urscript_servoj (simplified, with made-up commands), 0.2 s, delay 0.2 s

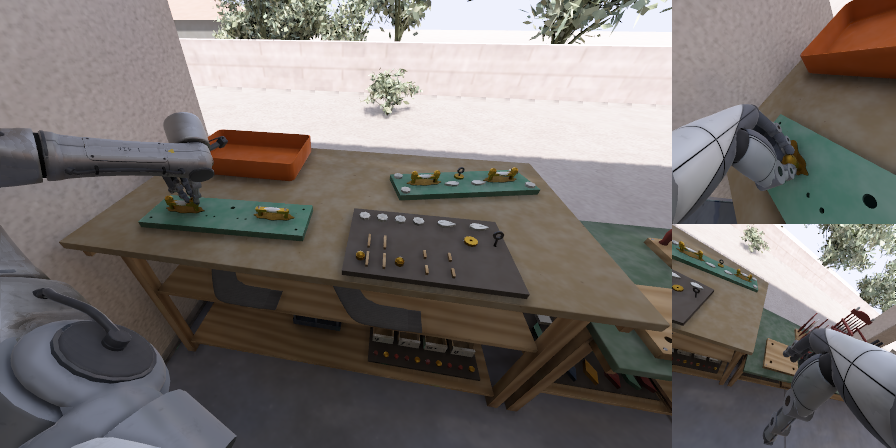R joints 16 136 -14 127 109 -36 36, 501 -450 255, 0 0 -100, 100 0 0, 104, tips 9 -10 133, 25 112 135, 7 113 135, -11 113 131. L joints 35 103 -52 107 63 -82 113, 483 714 66, -1 0 -100, -3 -100 0, 12, tips 16 -34 134, 25 -63 136, 6 -62 135, -11 -45 62. Torso joints 572. Base. Head 29 39. Camera 128 43 483, 68 38 -63, 49 -87 0
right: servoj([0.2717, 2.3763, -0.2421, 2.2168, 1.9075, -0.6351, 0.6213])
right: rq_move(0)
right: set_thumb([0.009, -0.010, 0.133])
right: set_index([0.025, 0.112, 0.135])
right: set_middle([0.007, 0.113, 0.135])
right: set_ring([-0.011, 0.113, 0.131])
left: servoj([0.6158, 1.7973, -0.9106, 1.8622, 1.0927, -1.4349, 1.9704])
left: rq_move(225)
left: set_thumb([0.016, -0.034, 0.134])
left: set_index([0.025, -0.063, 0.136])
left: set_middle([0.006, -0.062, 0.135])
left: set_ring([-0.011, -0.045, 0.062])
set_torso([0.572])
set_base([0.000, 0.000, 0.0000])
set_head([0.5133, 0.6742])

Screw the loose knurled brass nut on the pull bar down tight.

right: servoj([0.2688, 2.3756, -0.2398, 2.2158, 1.9064, -0.6352, 0.6221])
left: servoj([0.4632, 2.0197, -0.9985, 1.9117, 1.0807, -0.6583, 1.3633])
left: rq_move(255)
left: set_thumb([0.016, -0.045, 0.131])
left: set_index([0.024, -0.054, 0.133])
left: set_middle([0.006, -0.058, 0.133])
left: set_ring([-0.011, -0.046, 0.060])
set_base([0.000, 0.000, -0.0002])
set_head([0.5107, 0.6748])
